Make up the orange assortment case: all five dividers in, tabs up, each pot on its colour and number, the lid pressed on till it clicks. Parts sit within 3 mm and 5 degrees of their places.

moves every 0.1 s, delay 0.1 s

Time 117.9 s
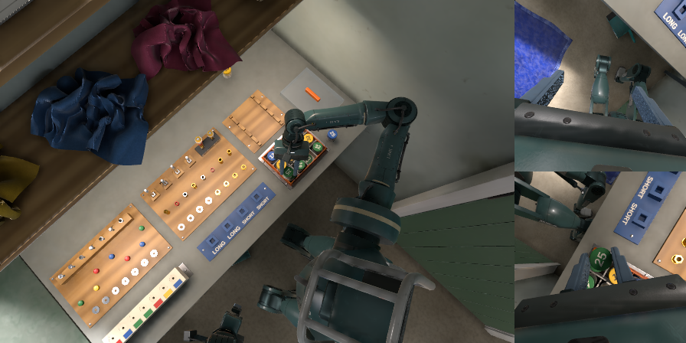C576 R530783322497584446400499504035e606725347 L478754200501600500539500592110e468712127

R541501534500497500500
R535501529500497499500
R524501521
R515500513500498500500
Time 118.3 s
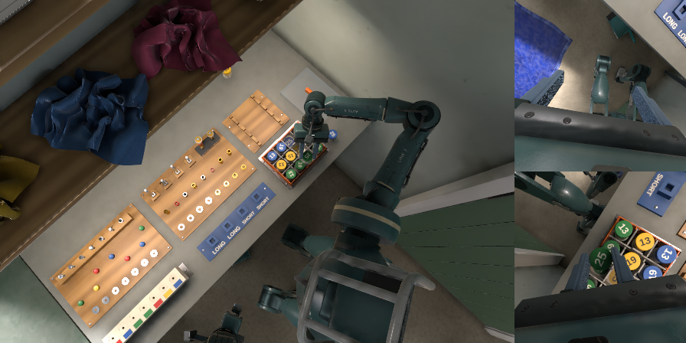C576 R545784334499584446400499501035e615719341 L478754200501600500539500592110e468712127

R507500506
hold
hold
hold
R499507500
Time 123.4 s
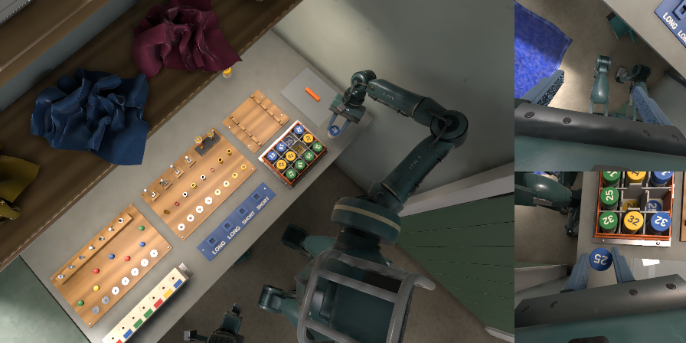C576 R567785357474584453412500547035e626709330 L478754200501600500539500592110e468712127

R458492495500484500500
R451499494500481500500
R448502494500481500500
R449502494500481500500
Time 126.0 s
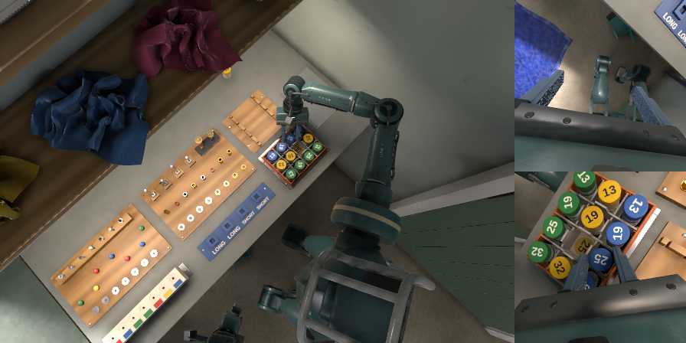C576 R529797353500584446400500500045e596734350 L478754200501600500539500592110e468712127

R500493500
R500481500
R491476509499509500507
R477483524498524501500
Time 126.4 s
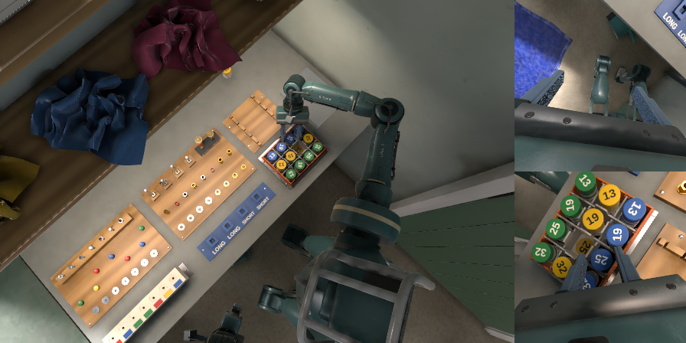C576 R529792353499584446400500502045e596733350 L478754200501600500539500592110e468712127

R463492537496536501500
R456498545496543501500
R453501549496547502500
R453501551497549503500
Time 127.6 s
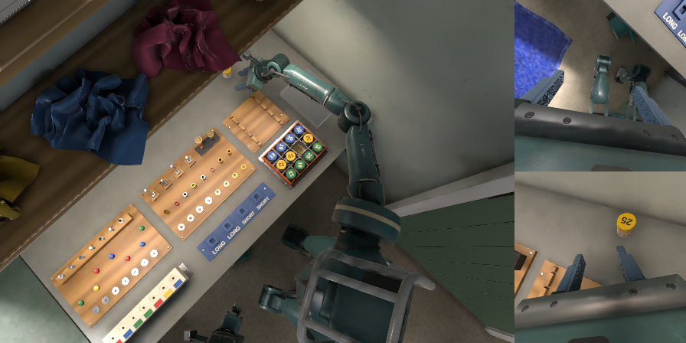C576 R477790414437574525537500593052e567743352 L478754200501600500539500592110e468712127

R477499533503529503500
R485499522502520502500
R492500512502511501500
R497500505501505500500
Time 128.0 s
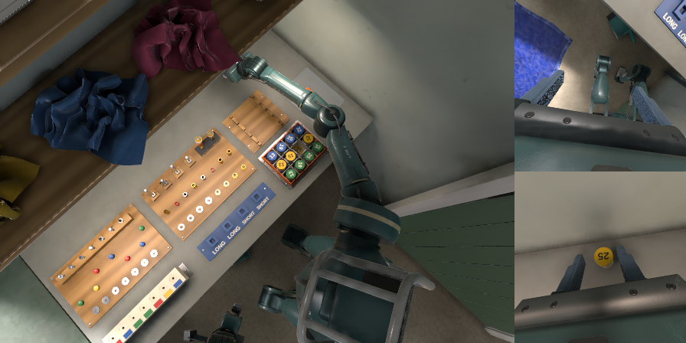C576 R468789427448571548569500573052e552743349 L478754200501600500539500592110e468712127

hold
hold
hold
R499505500500500500492
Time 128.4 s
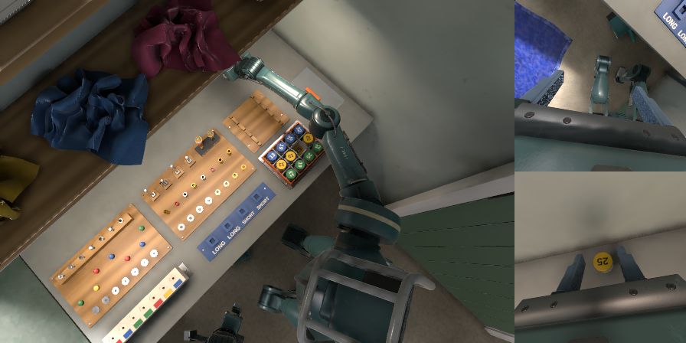C576 R468789427450570550570500571052e551743349 L478754200501600500539500592110e468712127

R499511501
R498516501
R498518501
R498514501501500500500
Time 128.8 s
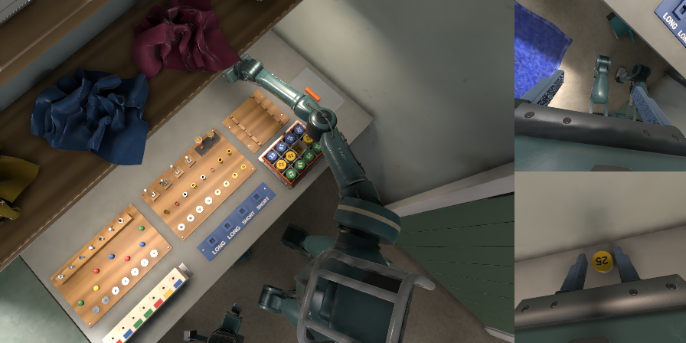C576 R467795428450571550570500571044e548746347 L478754200501600500539500592110e468712127

R499507500501500500486
hold
hold
hold
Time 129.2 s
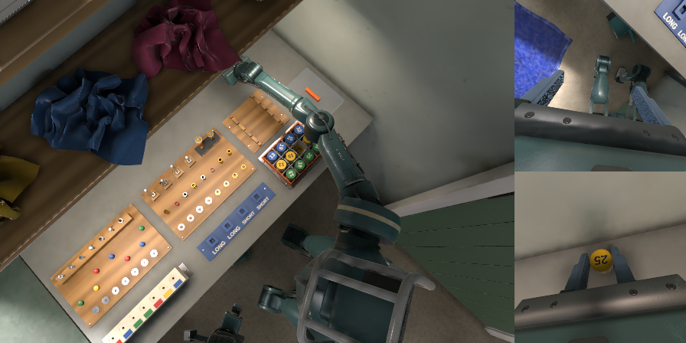C576 R467797428450570551570499571035e547746347 L478754200501600500539500592110e468712127

R500499500500500499493
R500492500500500499504
R500482500
R502469499500499501500
R504462496500498501500
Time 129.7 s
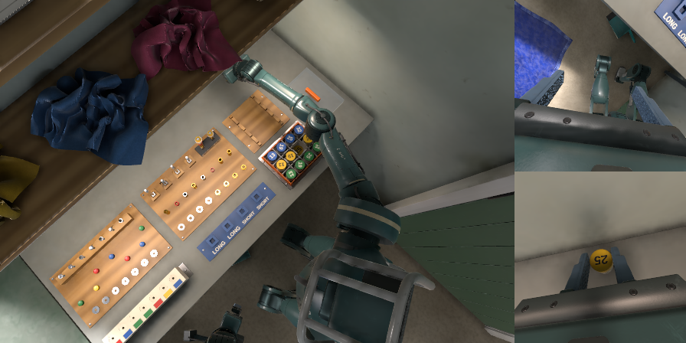C576 R467790428450570550570499571035e550743349 L478754200501600500539500592110e468712127

R512472485500496500500
R521488474500493500500
R529498467499491500500
R534500460499488500500
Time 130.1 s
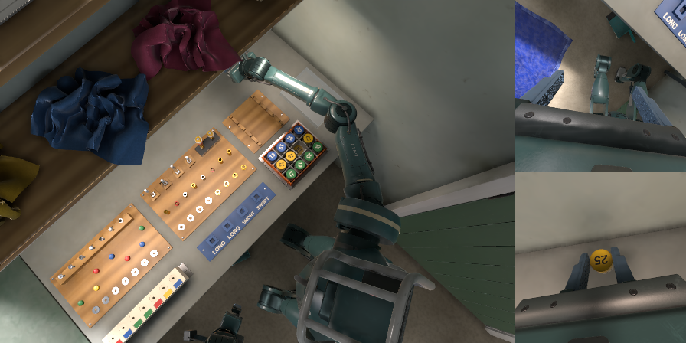C576 R475782418445570546564499577035e569740353 L478754200501600500539500592110e468712127

R538500454500487500500
R540500451500486500500
R540501451499486500500
R540501451499486500500
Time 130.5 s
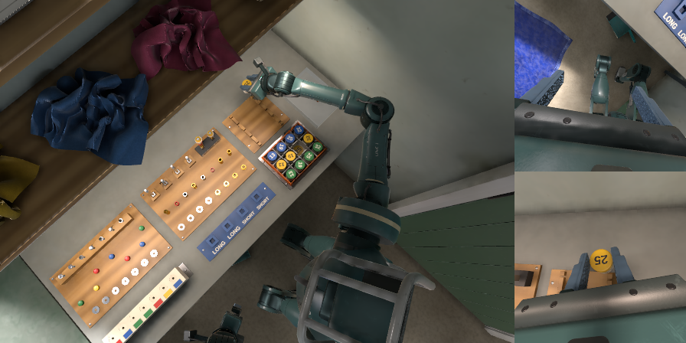C576 R491783399438570535548499588035e595733351 L478754200501600500539500592110e468712127

R541501451499486499500
R541501451500486499500e546479479
R541501451500486500500e543479475
R540500451499486501500e541479472
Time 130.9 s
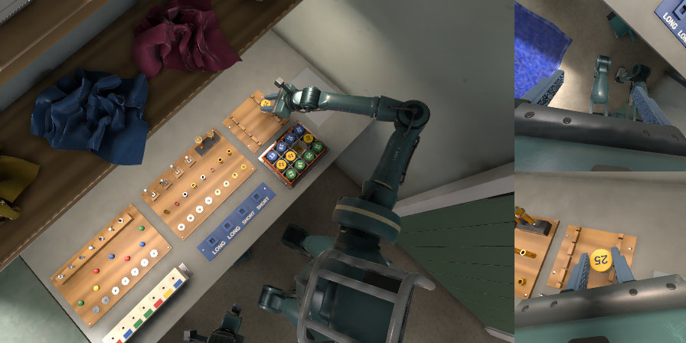C576 R509783378432570522530499595035e615723342 L478754200501600500539500592110e468712127

R541501451499486500500e539481469
R540500452500487500500e537486466
R540501453500487500500e536492463
R536500457500488500500e533498463
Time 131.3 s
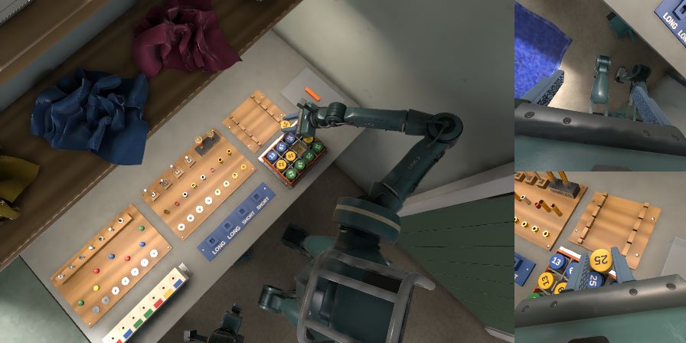C576 R526783358430570509511499599035e631717327 L478754200501600500539500592110e468712127

R530500464500489500500e528504466
R520500476500492500500
R512501486
R505500494499498500500
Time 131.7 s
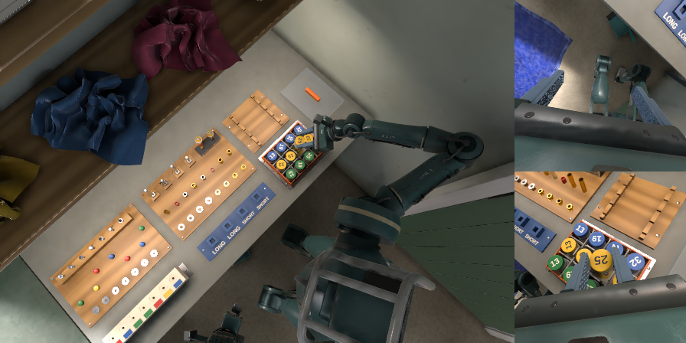C576 R536783346429570501500499600035e639718316 L478754200501600500539500592110e468712127

hold
R500500501
hold
R500502500
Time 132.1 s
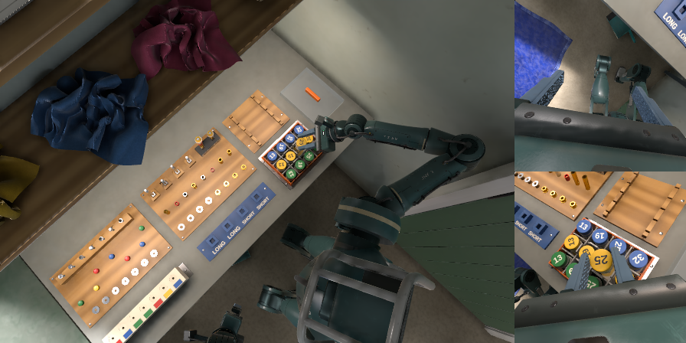C576 R536783346429571500499500600035e639718316 L478754200501600500539500592110e468712127

R500509500
R500518501
R500525501
R500526500
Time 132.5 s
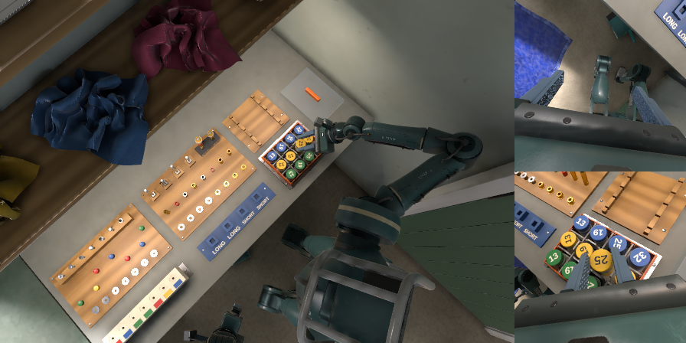C576 R536790346429570500499500600035e638719319 L478754200501600500539500592110e468712127

R501520500
R501513500
hold
R500502500
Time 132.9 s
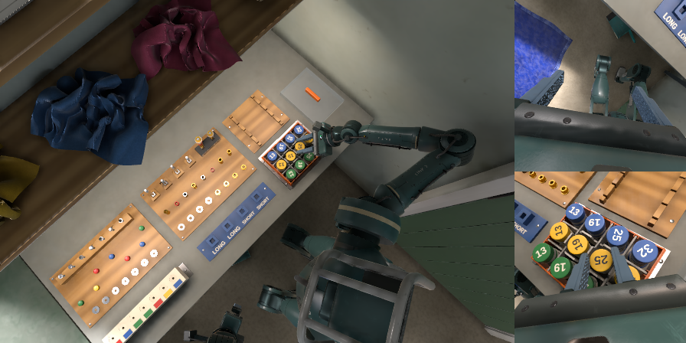C576 R536796346429570500499500600035e637721321 L478754200501600500539500592110e468712127

hold
hold
R500500500500500500510
R500500500501500500509
hold
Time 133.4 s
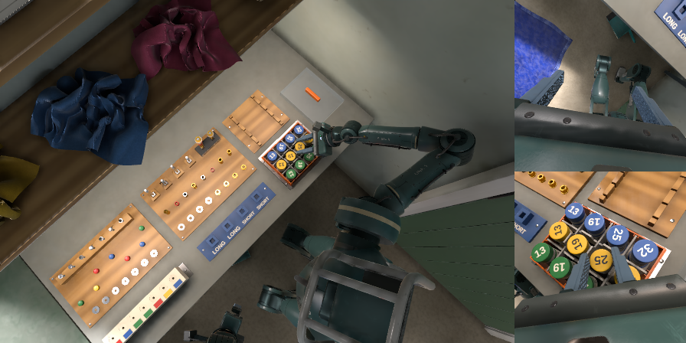C576 R536796346429570500499499600044e636721321 L478754200501600500539500592110e468712127

hold
R500497500
R500487500
R501480505499502498496
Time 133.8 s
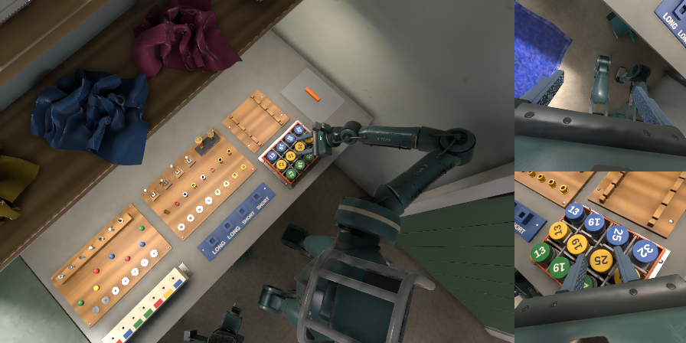C576 R536795346429570500499499600044e637720320 L478754200501600500539500592110e468712127

R505480519499508495500e498486498
R510485535499514491500e492481504
R514492548498519487500e485478512
R515498554497522485500e481482518
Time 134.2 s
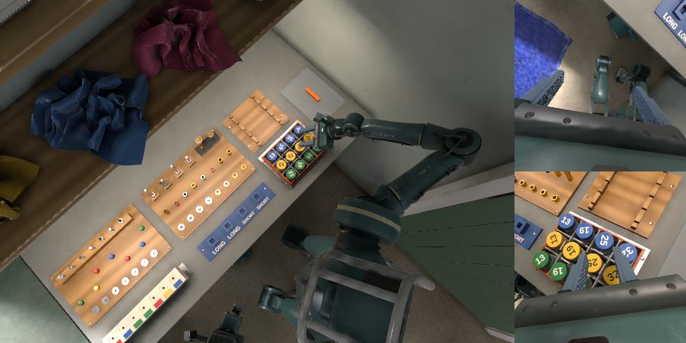C576 R539788356437577509513500599040e634712322 L478754200501600500539500592110e468712127

R516500556496524485500
R517499556495524486500
R517498555494523487500
R517499552493523487500
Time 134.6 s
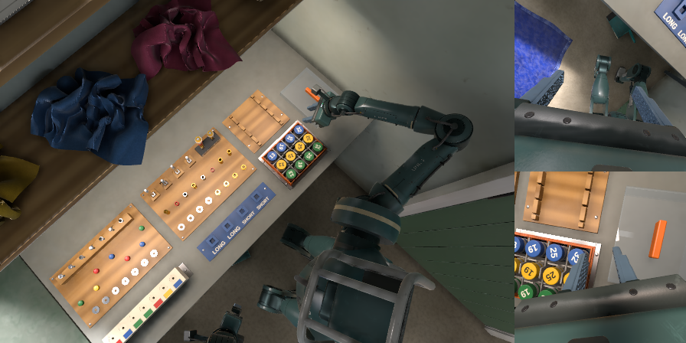C576 R546787380460589521546500589040e625709331 L478754200501600500539500592110e468712127

R515499545493520489500
R511499535494516492500
R508499524495511495500
R505500514497506497500
